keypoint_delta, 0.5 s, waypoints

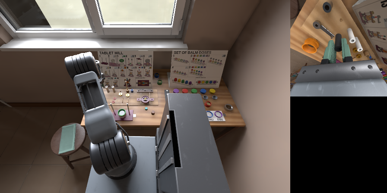R -335 703 600, 0 100 1, 50 0 87, 17. Base. Head -89 54. Camera 1547, 0 81 58, 100 0 0

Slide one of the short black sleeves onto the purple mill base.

R598398351515500497485501498 B500500500
